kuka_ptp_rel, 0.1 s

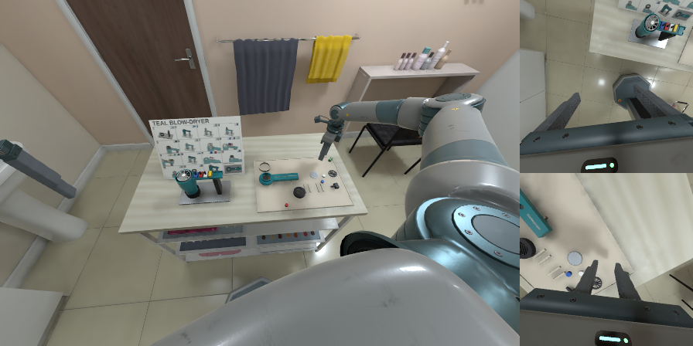R joints 78 65 -107 74 -86 63 -21, 575 -600 914, -1 1 -100, 49 -87 -1, 40. L joints -27 130 33 124 120 -71 49, 463 327 1275, 0 0 -100, 0 -100 0, 128. Torso joints 867. Base. Head -24 52. Camera 124 -31 1585, 56 -25 -79, -40 -91 0

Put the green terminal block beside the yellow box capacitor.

R: PTP_REL {A1 -0.96, A2 -0.30, A3 0.43, A4 -3.35, A5 1.14, A6 -0.08, A7 -1.90}
